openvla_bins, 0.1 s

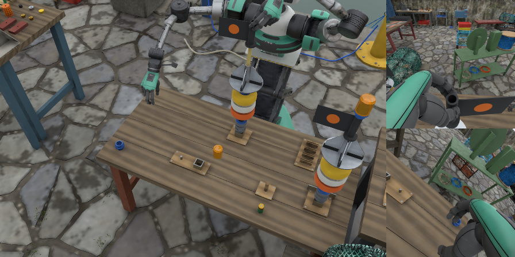R -195 -155 1822, 2 66 75, -36 71 -61, 54, tips 15 12 125, 24 81 125, 6 82 126, -10 40 66, -22 39 59. L 241 -419 1446, -58 49 65, 11 -74 66, 18, tips 15 -31 124, 24 -63 126, 7 -66 126, -10 -43 56, -22 -42 51. Base. Camera 1523, -2 -65 -76

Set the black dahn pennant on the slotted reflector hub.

128 128 128 128 128 128 143 128 128 128 128 128 128 128 128 128 128 128 128 128 128 128 128 138 139 128 128 128 10 128 128 128 128 128 128 128 128 128 128 128 128 128 128 128 128 128 128
